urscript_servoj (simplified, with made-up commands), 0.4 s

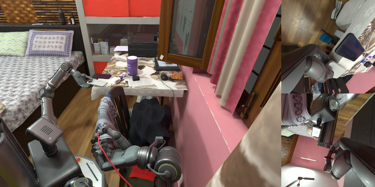R joints 74 93 90 23 86 -1, 192 -377 1023, -26 79 56, -57 34 -75, 0, tips 21 47 127, 23 70 129, 7 53 75, -12 51 67, -26 49 61. L joints 48 94 96 135 -86 146, 518 413 763, 39 -92 1, -13 -4 99, 26, tips 18 -34 148, 25 -77 149, 4 -78 149, -15 -79 144, -33 -81 130. Torso joints 29. Camera 72 -736 1400, 55 63 -55, 75 -66 0
right: servoj([1.2942, 1.6257, 1.5680, 0.3943, 1.4942, -0.0260])
right: rq_move(255)
right: set_thumb([0.021, 0.047, 0.127])
right: set_index([0.023, 0.070, 0.129])
right: set_middle([0.007, 0.053, 0.075])
right: set_ring([-0.012, 0.051, 0.067])
right: set_little([-0.026, 0.049, 0.061])
left: servoj([0.8435, 1.6367, 1.6709, 2.3510, -1.4986, 2.5443])
left: rq_move(196)
left: set_thumb([0.018, -0.034, 0.148])
left: set_index([0.025, -0.077, 0.149])
left: set_middle([0.004, -0.078, 0.149])
left: set_ring([-0.015, -0.079, 0.144])
left: set_little([-0.033, -0.081, 0.130])
set_torso([0.029])

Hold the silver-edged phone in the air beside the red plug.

right: servoj([1.2927, 1.6269, 1.5677, 0.3953, 1.4951, -0.0269])
right: set_thumb([0.024, 0.064, 0.116])
right: set_index([0.025, 0.051, 0.118])
right: set_ring([-0.012, 0.051, 0.066])
right: set_little([-0.025, 0.049, 0.062])
left: servoj([0.8536, 1.6191, 1.7092, 2.3193, -1.4525, 2.6062])
left: rq_move(222)
left: set_thumb([0.019, -0.040, 0.147])
left: set_index([0.025, -0.073, 0.148])
left: set_middle([0.005, -0.077, 0.148])
left: set_ring([-0.015, -0.077, 0.144])
left: set_little([-0.033, -0.080, 0.130])
